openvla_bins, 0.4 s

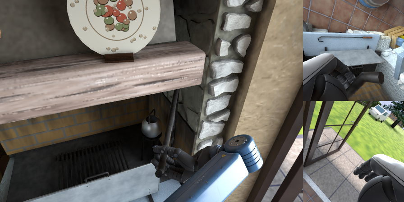R 364 317 248, 0 82 57, 95 -18 26, 136, tips 21 -15 175, 30 148 177, 6 149 178, -18 150 173, -40 147 146. L 22 188 720, -89 -28 37, 3 -83 -56, 33, tips 21 -39 177, 30 -94 178, 6 -93 178, -17 -95 172, -39 -97 155. Camera 1834, 0 -82 -57

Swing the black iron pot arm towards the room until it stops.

128 128 128 128 128 128 255 128 128 128 128 128 128 128 128 128 128 128 128 128 128 128 155 135 118 127 142 138 106 128 139 128 128 117 128 128 117 129 128 118 128 128 118 128
